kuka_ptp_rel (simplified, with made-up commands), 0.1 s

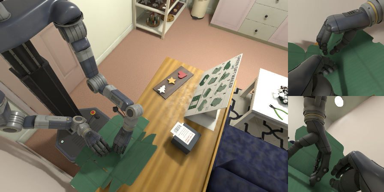R joints -29 -8 -15 74 -118 -57 124, 466 -46 51, 86 -6 -50, 50 -4 87, 6, tips 15 36 124, 21 57 125, 4 57 125, -12 58 122, -28 60 109. L joints -15 27 10 68 32 -88 -80, 484 34 17, 1 0 -100, -7 100 0, 70, tips 15 -4 125, 21 -89 125, 4 -88 125, -12 -89 122, -27 -90 109. Torso joints 612. Base. Camera 727 -129 933, -30 45 -84, 80 61 3

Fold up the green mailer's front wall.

R: PTP_REL {A1 -0.04, A2 0.32, A3 -0.09, A4 -0.44, A5 0.07, A6 -0.14, A7 0.08}
R: GRIP(5.5)
L: GRIP(70.5)
